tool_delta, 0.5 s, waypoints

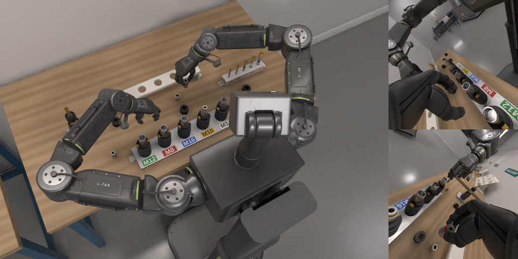R 17 1081 759, 0 100 1, -87 0 -49, 13, tips 13 23 104, 20 48 105, 5 49 105, -9 36 47, -18 35 43. L -114 1079 586, 1 100 1, -92 1 -39, 37, tips 13 -15 104, 20 -64 105, 6 -64 105, -9 -34 55, -18 -33 50. Base. Camera 1284, 4 89 45, 100 -5 0

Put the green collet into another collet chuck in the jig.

R588622491499501454487t501512497i499494498m500494497r500499500l500500500 L500644576499500468501t500500500i500500500m500500500r500500500l500500500 B500500500
